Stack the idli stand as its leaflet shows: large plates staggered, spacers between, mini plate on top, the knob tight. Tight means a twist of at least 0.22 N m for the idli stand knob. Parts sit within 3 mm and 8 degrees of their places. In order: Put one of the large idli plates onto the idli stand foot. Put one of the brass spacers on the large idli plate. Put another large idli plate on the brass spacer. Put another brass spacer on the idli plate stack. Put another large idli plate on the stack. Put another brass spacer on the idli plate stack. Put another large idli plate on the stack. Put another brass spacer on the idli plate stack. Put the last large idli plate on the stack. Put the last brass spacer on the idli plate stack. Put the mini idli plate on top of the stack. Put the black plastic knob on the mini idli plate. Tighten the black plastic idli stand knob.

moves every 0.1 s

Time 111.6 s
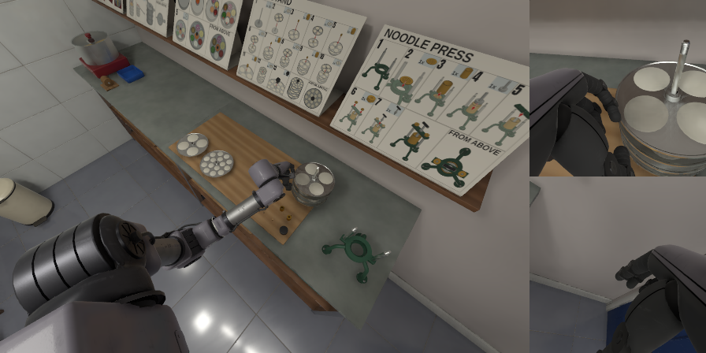C557 R620641216507599490589499545096t515488623i526605624m505606625r484606622l460602603e540646187 L527674358544589487484493401016t516476608i523432609m505456574r489460566l473462559e442651287 E556557

L467523472
L477533478499501500500
L484540482499502500500
L490541487
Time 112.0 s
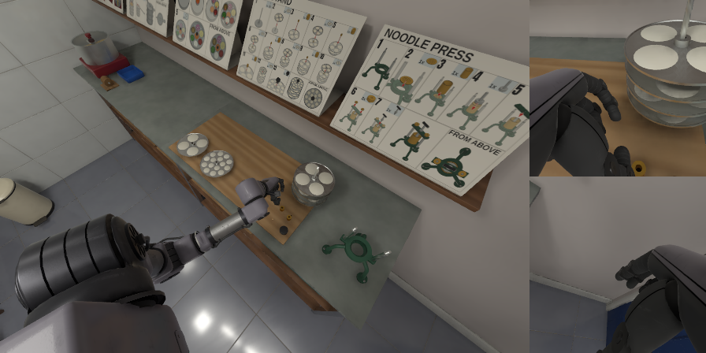C557 R620641216507599490589499545096t515488623i526605624m505606625r484606622l460602603e540646187 L516689347543589486482493402017t516476608i523431609m505457574r489460566l473462559e429652277 E556557

L494537491500501500500
L497528494
L499517496
L499508499
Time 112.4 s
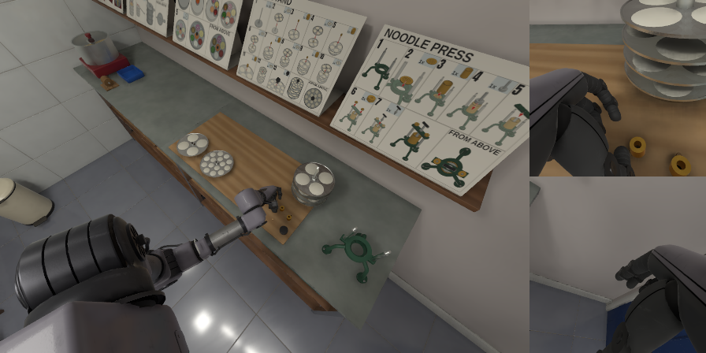C557 R620641216507599489589499545096t515488623i526605624m505606625r484606622l460602603e540646187 L515699345543589485481493402017t516476608i523431609m505457574r489460566l473462559e428653273 E556557

hold
hold
hold
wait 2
L504502498
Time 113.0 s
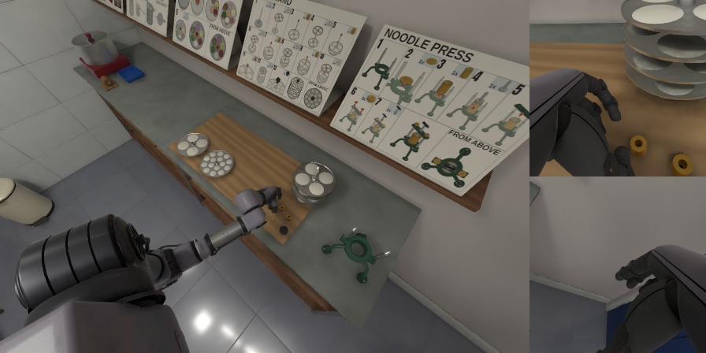C557 R620641216507599490589499545096t515488623i526605624m505606625r484606622l460602603e540646187 L514700345543589485481493402017t516476608i523431609m505457574r489460566l473462559e428653273 E556557

L508505497
L512510496
L513513496500501500500
L509513497
